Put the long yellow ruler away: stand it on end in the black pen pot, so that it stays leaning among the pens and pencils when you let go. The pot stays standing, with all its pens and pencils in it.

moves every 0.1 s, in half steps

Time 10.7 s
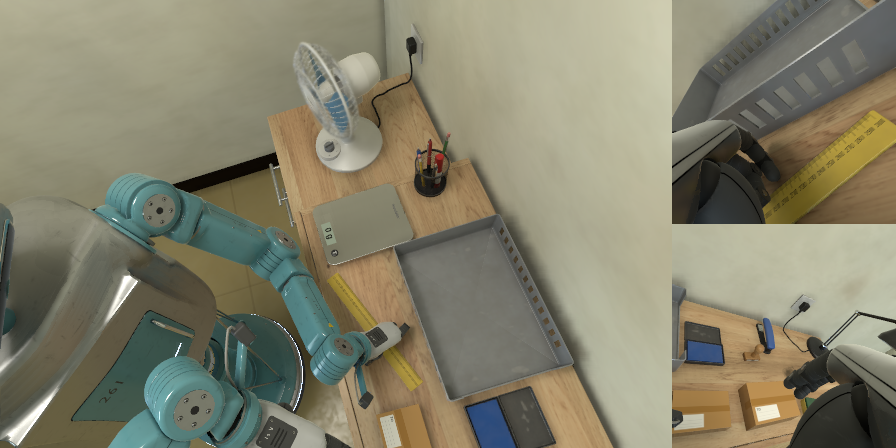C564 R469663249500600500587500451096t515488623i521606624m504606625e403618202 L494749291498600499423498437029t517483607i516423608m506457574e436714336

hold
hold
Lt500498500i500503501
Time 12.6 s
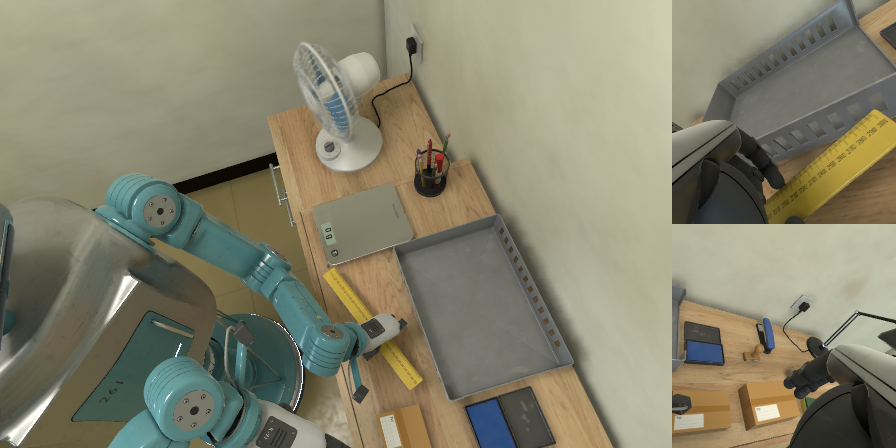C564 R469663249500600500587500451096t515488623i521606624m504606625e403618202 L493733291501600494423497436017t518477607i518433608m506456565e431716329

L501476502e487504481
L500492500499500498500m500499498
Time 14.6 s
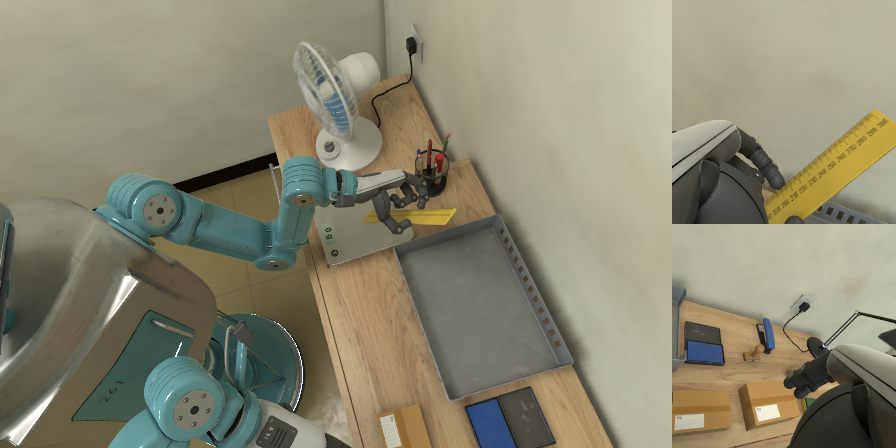C564 R469663249500600500587500451096t515488623i521606624m504606625e403618202 L513677339561561449439495421018t518477607i518433608m506456562e437714340

L521438588477488470500
L522440590478488472500
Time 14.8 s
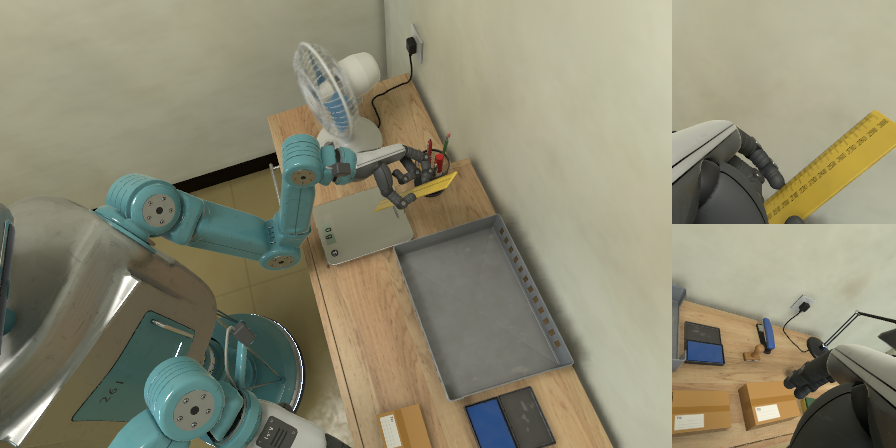C564 R469663249500600500587500451096t515488623i521606624m504606625e403618202 L516670348569549447442495419018t518477607i518433608m506456562e439712341

L522440592477488470500
L523444594479488469500
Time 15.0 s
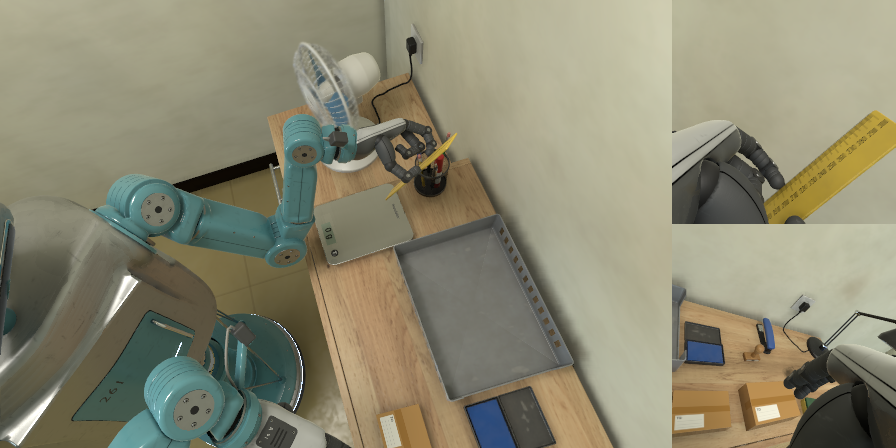C564 R469663249500600500587500451096t515488623i521606624m504606625e403618202 L519663358576537446445494417018t518477607i518433608m506456562e442710342

L521448594479486469500
L522450596479486469500
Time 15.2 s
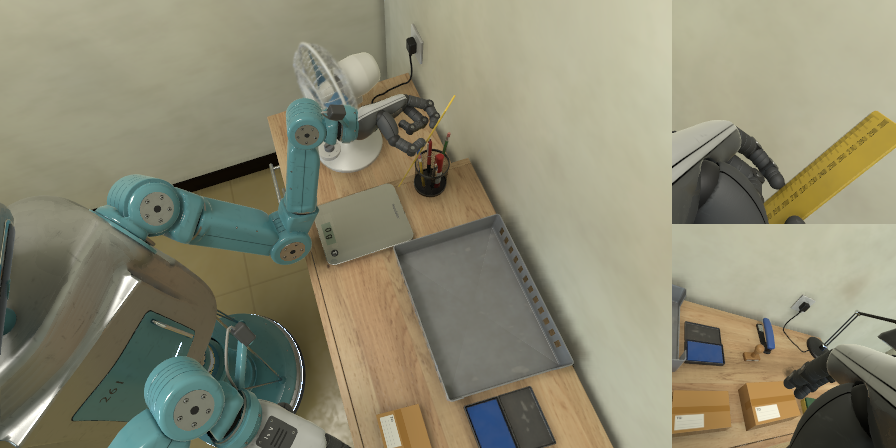C564 R469663249500600500587500451096t515488623i521606624m504606625e403618202 L521657368582524448448493415018t518477607i518433608m506456562e444708343

L522454598479486469500
L523464594482488472500
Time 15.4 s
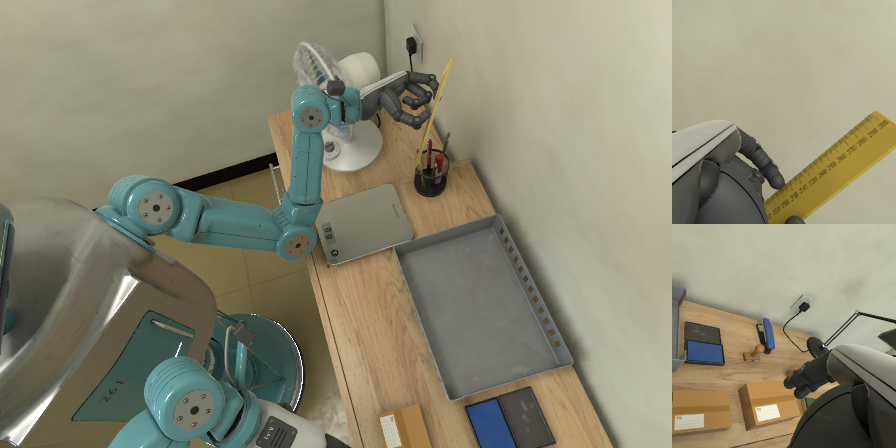C564 R469663249500600500587500451096t515488623i521606624m504606625e403618202 L524652378586511450451492413018t518477607i518433608m506456562e447706345

L520476584485488475500
L517488568489488480500
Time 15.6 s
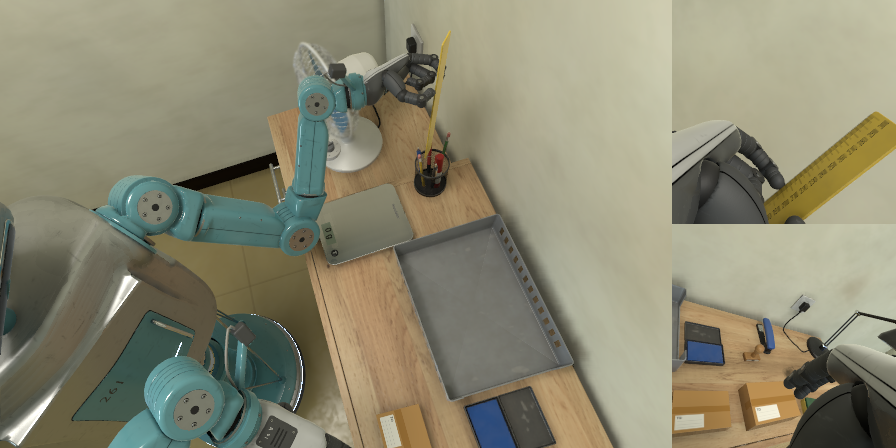C564 R469663249500600500587500451096t515488623i521606624m504606625e403618202 L526650387588501453453492412018t518477607i518433608m506456562e449704346

L513500551494490487500
L508504531496494495500
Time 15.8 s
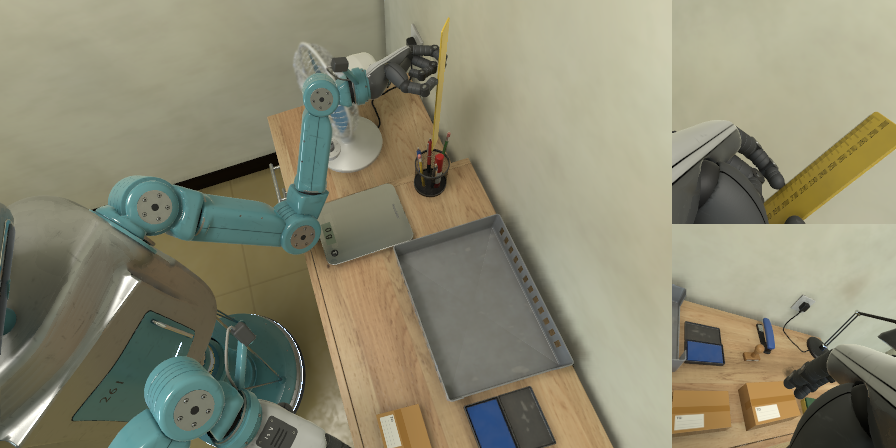C564 R469663249500600500587500451096t515488623i521606624m504606625e403618202 L528650392590497456456492411018t518477607i518433608m506456562e449703347

L504504513
L501502502499498498500
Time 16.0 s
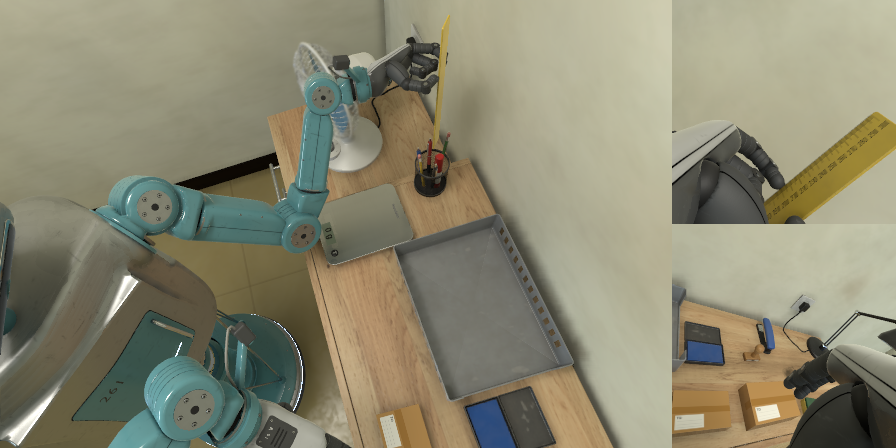C564 R469663249500600500587500451096t515488623i521606624m504606625e403618202 L528650393590497456456492411018t518477607i518433608m506456562e450703347

hold
L500500500
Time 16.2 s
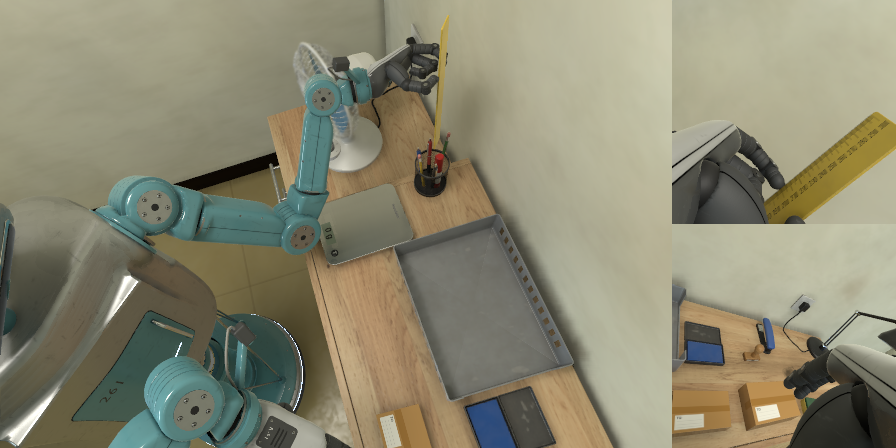C564 R469663249500600500587500451096t515488623i521606624m504606625e403618202 L528650393590496457456492410018t518477607i518433608m506456562e449703347

L500502500501498502500
L500518500503496503500
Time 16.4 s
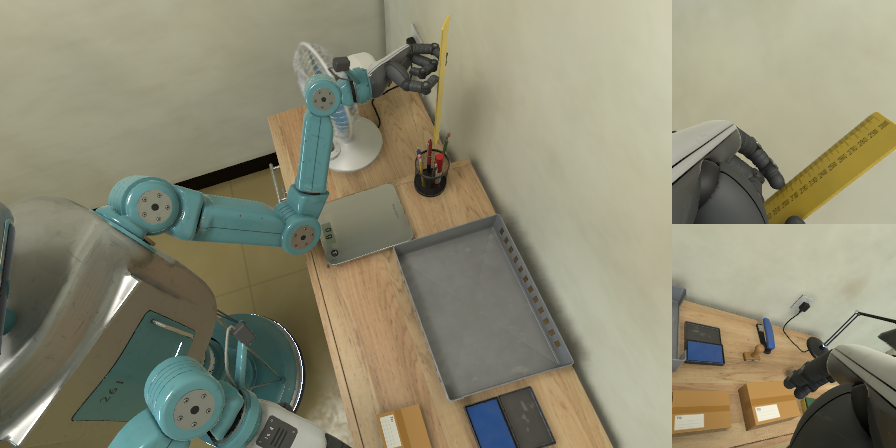C564 R469663249500600500587500451096t515488623i521606624m504606625e403618202 L528650393590497457457492410018t518477607i518433608m506456562e449703346

L499540498506492504500
L499566498
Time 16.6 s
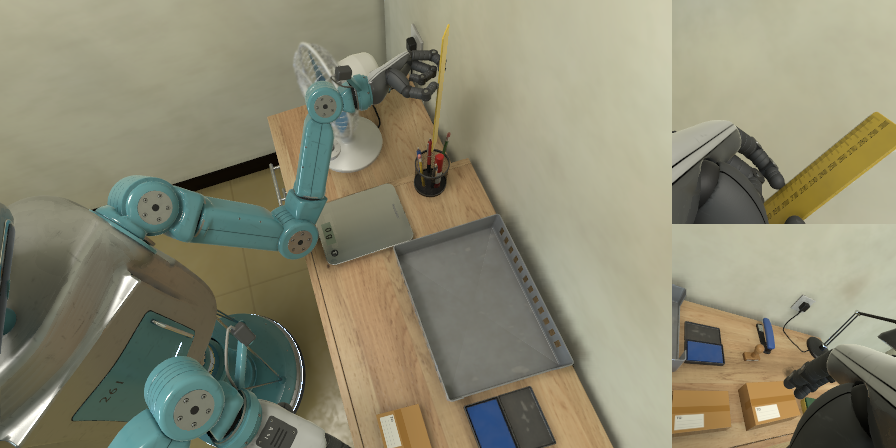C564 R469663249500600500587500451096t515488623i521606624m504606625e403618202 L528656393592499460460493409018t518477607i518433608m506456562e448705345

L500586500
L500600500
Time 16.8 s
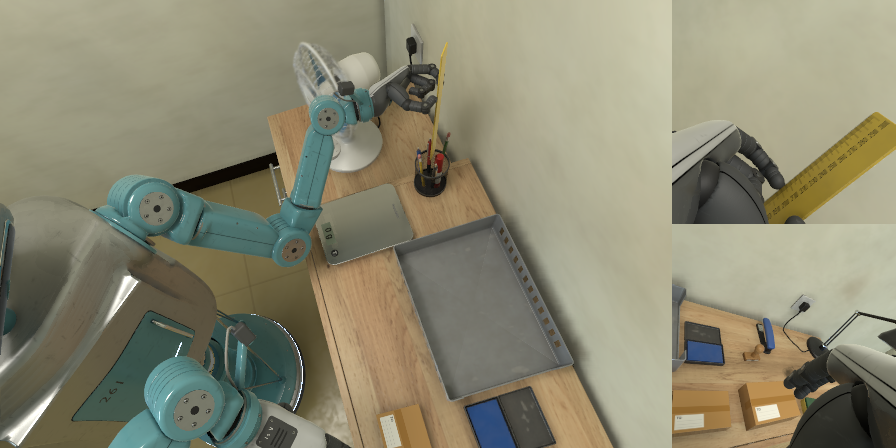C564 R469663249500600500587500451096t515488623i521606624m504606625e403618202 L528665393592499460460493408018t518477607i518433608m506456562e443709342

L500606500
L504604499501500502500
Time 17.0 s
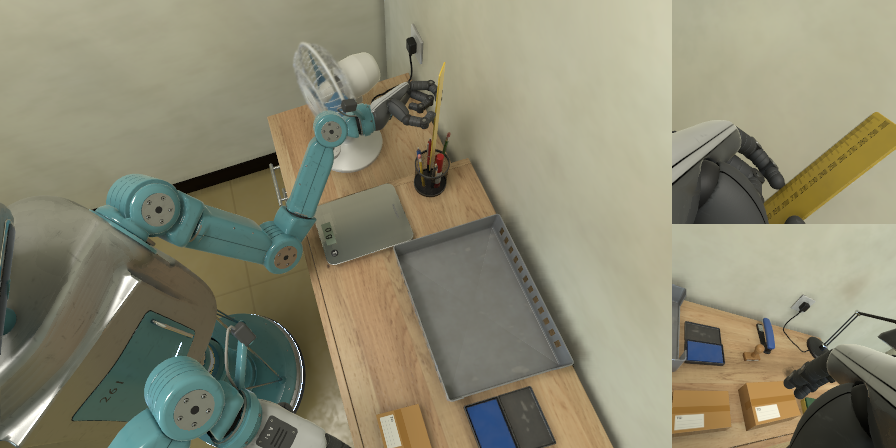C564 R469663249500600500587500451096t515488623i521606624m504606625e403618202 L528677393592499460460493408018t518477607i518433608m506456562e438713340

L508598497501500504500
L511580494502500506500
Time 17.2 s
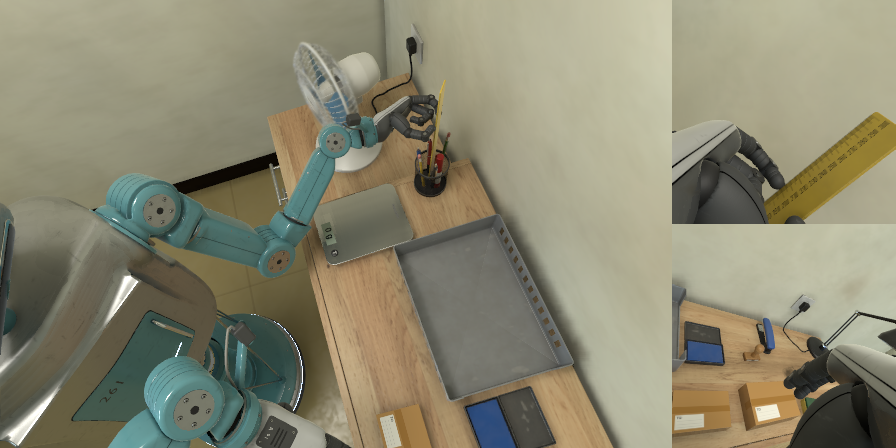C564 R469663249500600500587500451096t515488623i521606624m504606625e403618202 L529687392592501460460493408018t518477607i518433608m506456562e433716339

L513560494503500509500
L516540492505500509500
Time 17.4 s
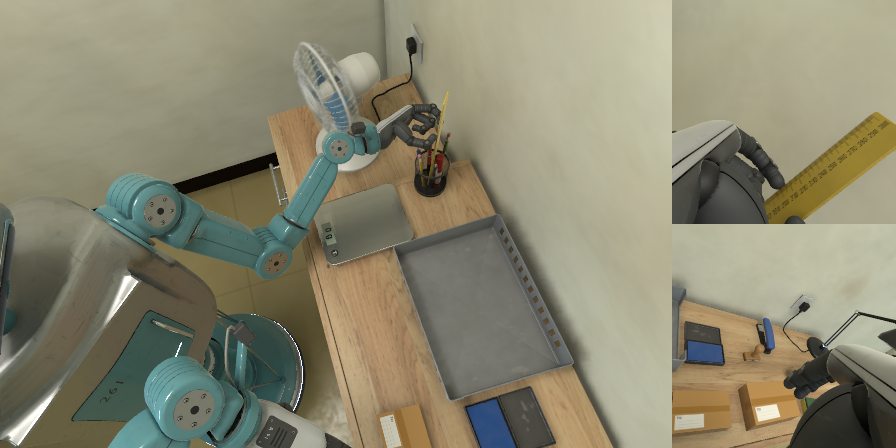C564 R469663249500600500587500451096t515488623i521606624m504606625e403618202 L530693392592505460460493408018t518477607i518433608m506456562e431717338

L516524492505500509500
L515514493503500509500
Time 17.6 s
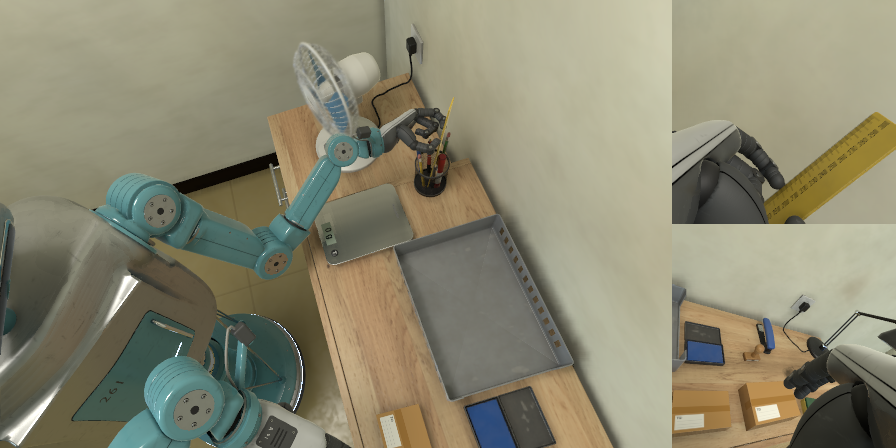C564 R469663249500600500587500451096t515488623i521606624m504606625e403618202 L532695391591508460461494408018t518477607i518433608m506456562e431717338

L511506494503500508500
L507502496
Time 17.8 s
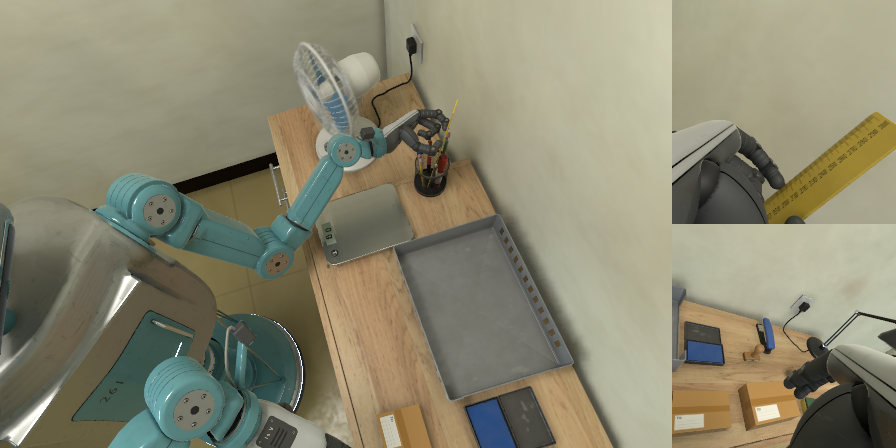C564 R469663249500600500587500451096t515488623i521606624m504606625e403618202 L533696390591510460461494408018t518477607i518433608m506456562e432716338

hold
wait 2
L500500500t500494498i501507498
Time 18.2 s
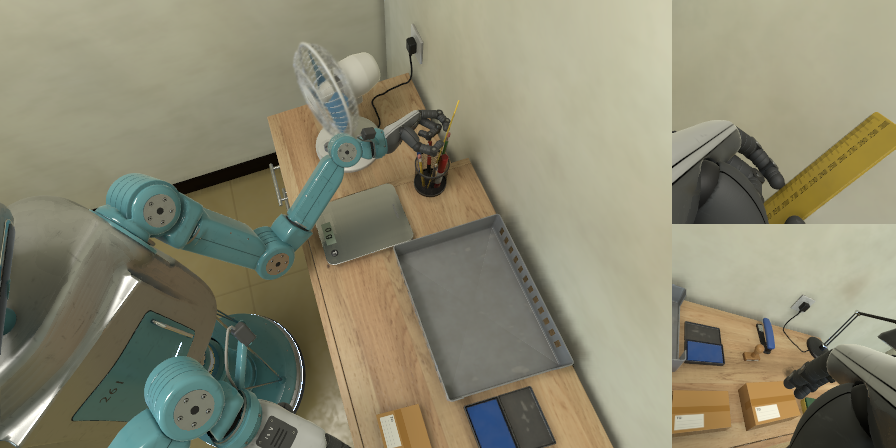C564 R469663249500600500587500451096t515488623i521606624m504606625e403618202 L533696390591511460461494408018t518477607i518433608m506456562e433716338

Lt499500500i500501500
Lt500501500i500499500
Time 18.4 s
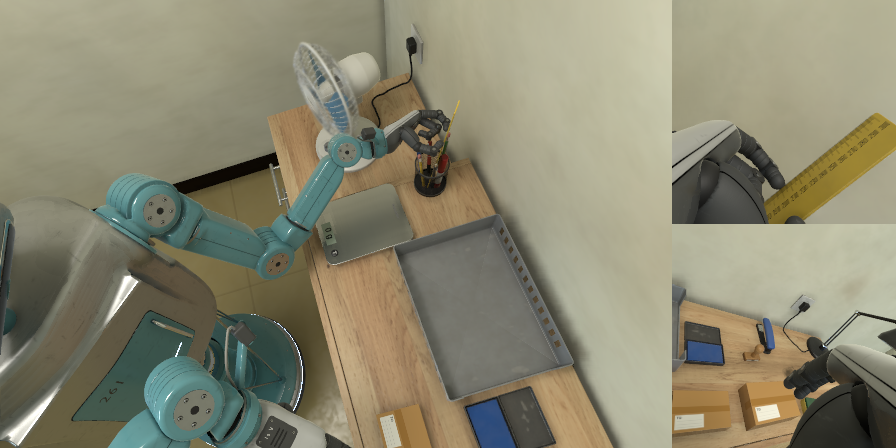C564 R469663249500600500587500451096t515488623i521606624m504606625e403618202 L533696390591511460461494408018t517477608i517433608m506456562e433716338

Lt500502500i500498500
Lt500503500i500497500
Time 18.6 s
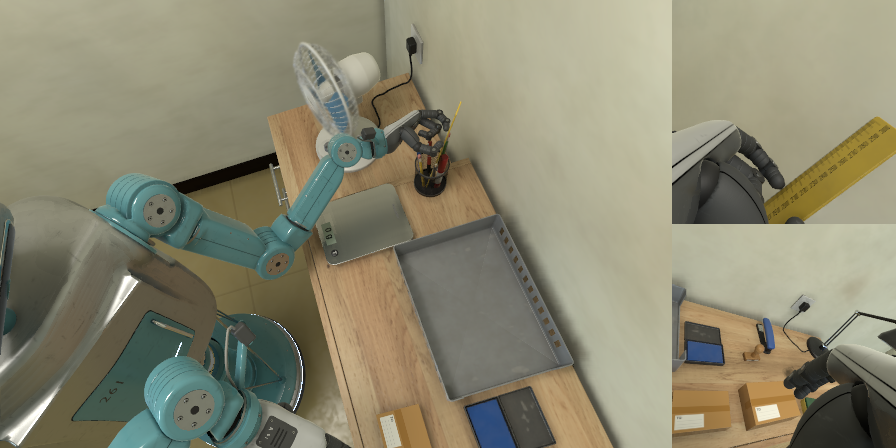C564 R469663249500600500587500451096t515488623i521606624m504606625e403618202 L533696390591511460461494408019t517478607i517432608m506456562e433716338

Lt499506500i499492500m500501505
Li499492499m500501506
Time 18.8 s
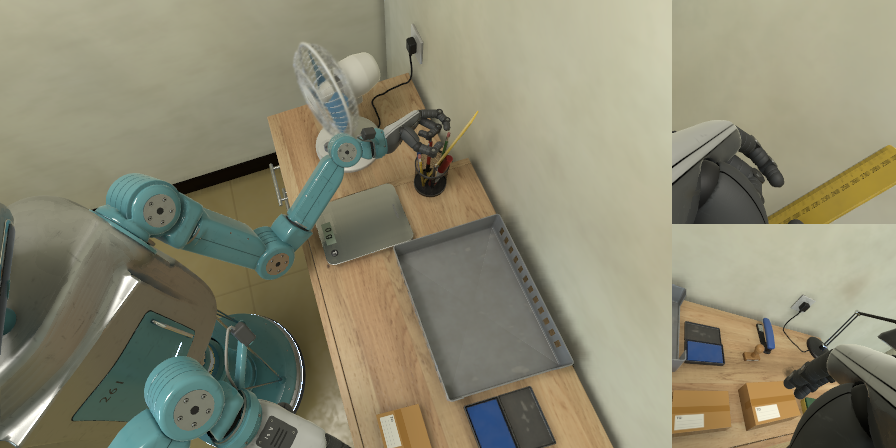C564 R469663249500600500587500451096t515488623i521606624m504606625e403618202 L533696390591511460461494408023t517481608i517428608m506456564e433716338

Li499494499m500499507
Lm500500506
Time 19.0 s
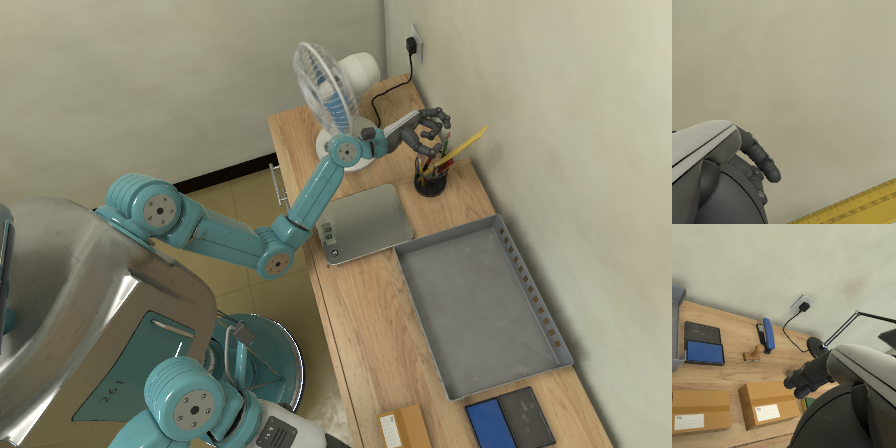C564 R469663249500600500587500451096t515488623i521606624m504606625e403618202 L533696390591511460461494408029t516483607i516423608m506456568e433716338

Lt500500499m500500505
L493498504
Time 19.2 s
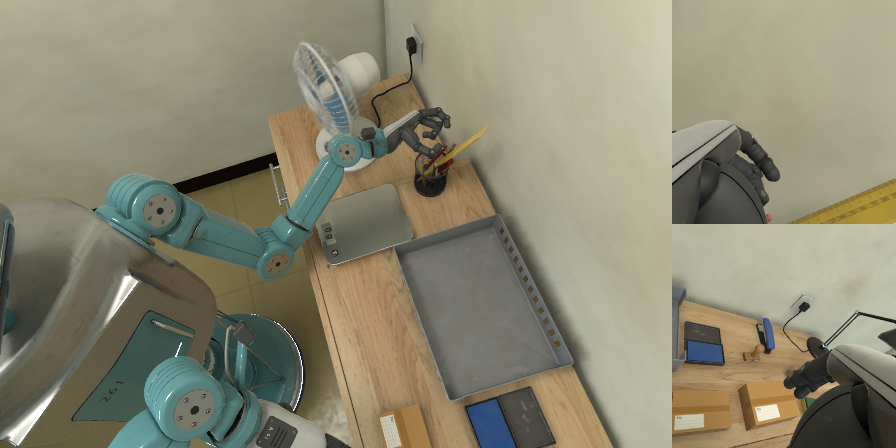C564 R469663249500600500587500451096t515488623i521606624m504606625e403618202 L533696390591511460461494408029t516484607i516423608m506456572e433716338

L480496509m500500502
L463492517t499505505i499495505
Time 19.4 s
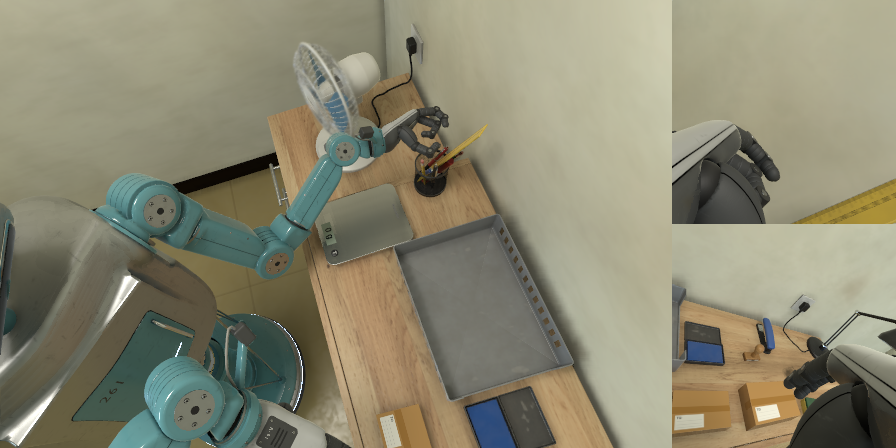C564 R469663249500600500587500451096t515488623i521606624m504606625e403618202 L531695391591511460461494408029t516483607i516423608m506456573e432717338

L444488523t499506507i499495507
L432486529t499504505i499496505
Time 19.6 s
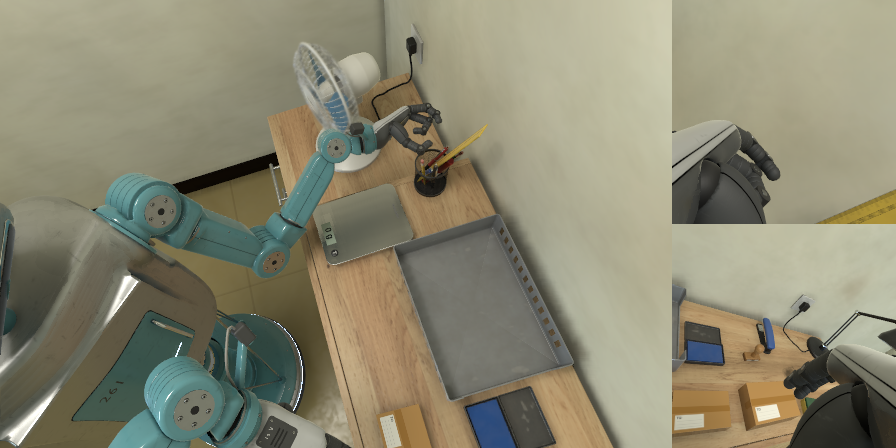C564 R469663249500600500587500451096t515488623i521606624m504606625e403618202 L526694393591511460461494408035t516487611i515418612m506456574e429718340

L424484532t499506508i500497508
L430484530t500504506i500496507
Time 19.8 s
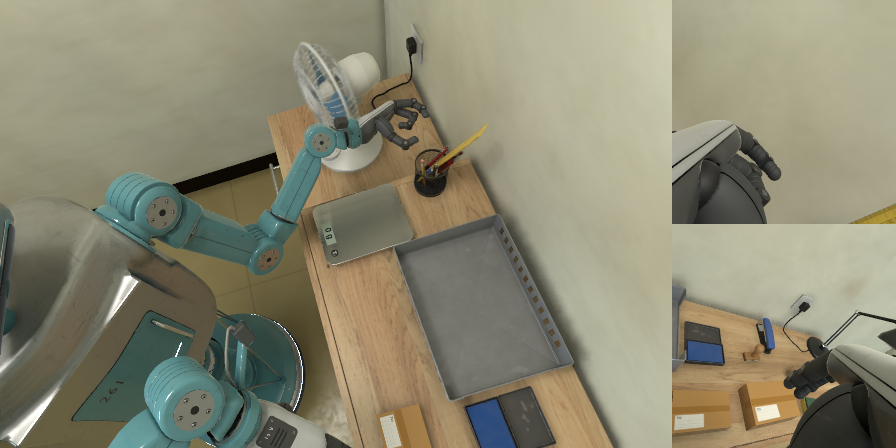C564 R469663249500600500587500451096t515488623i521606624m504606625e403618202 L518692397591511461461494408039t515490615i515416616m506456574e424719342

L443488524t500506508i500494509
L463492515t500504507i500495506
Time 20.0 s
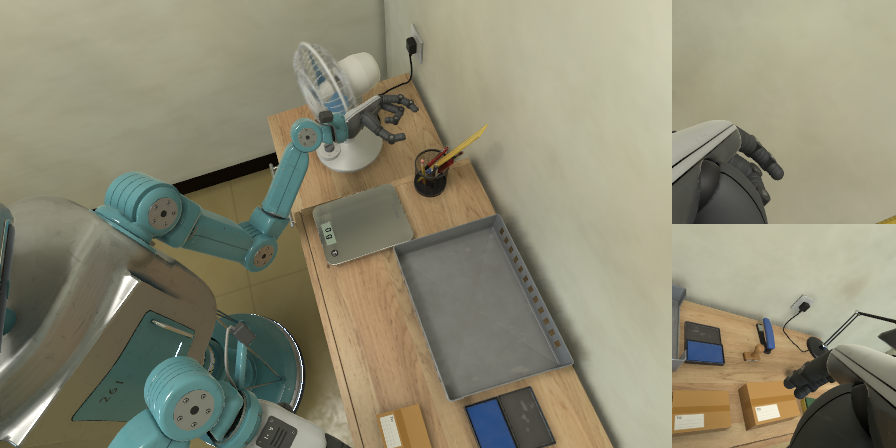C564 R469663249500600500587500451096t515488623i521606624m504606625e403618202 L512691400591511461461494408045t515494620i515412622m506456574e421720344

Lt501503504
Lt502500502
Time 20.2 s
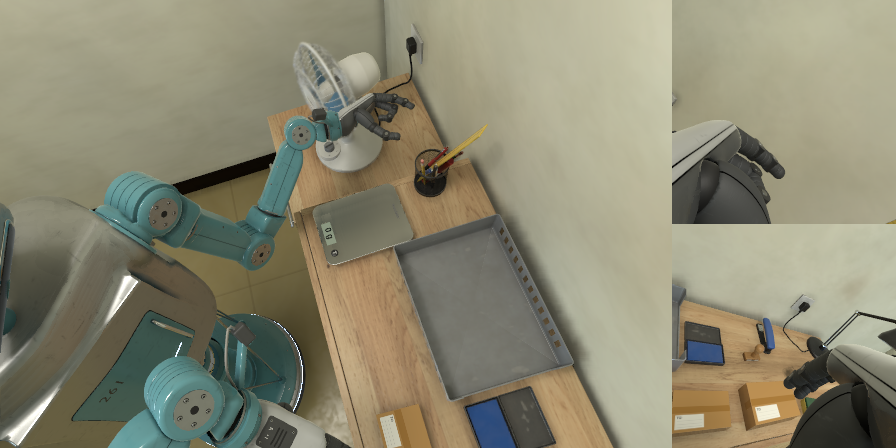C564 R469663249500600500587500451096t515488623i521606624m504606625e403618202 L510690400591511460461494408049t515496624i515409625m506456574e419721345

Lt502501500
Lt500501500
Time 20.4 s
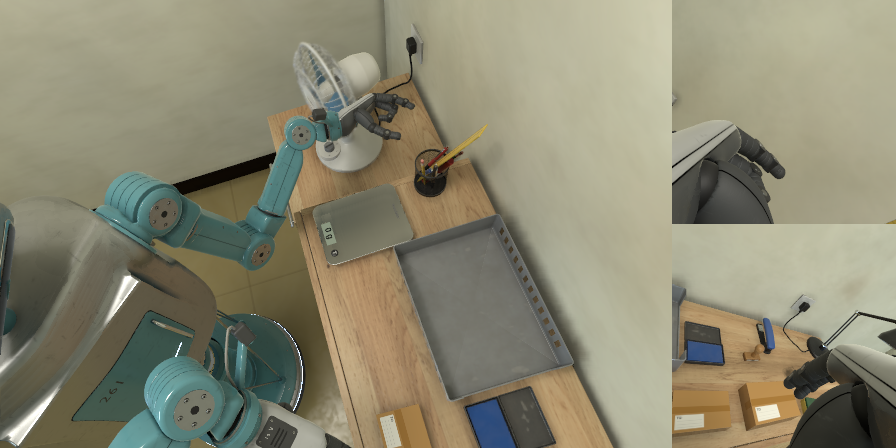C564 R469663249500600500587500451096t515488623i521606624m504606625e403618202 L510691400591511460461494408048t517496624i515409625m506456574e419721345

Lt498501500
hold
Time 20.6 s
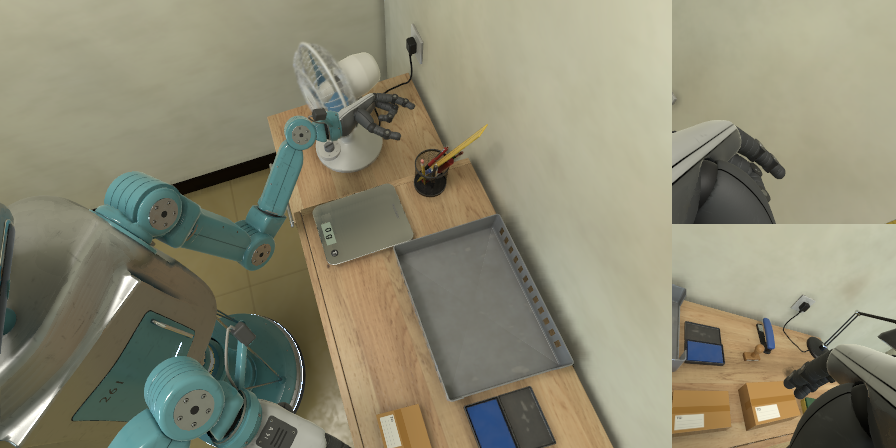C564 R469663249500600500587500451096t515488623i521606624m504606625e403618202 L510690400591511460461494408049t516497624i515409625m506456574e419721345

hold
hold
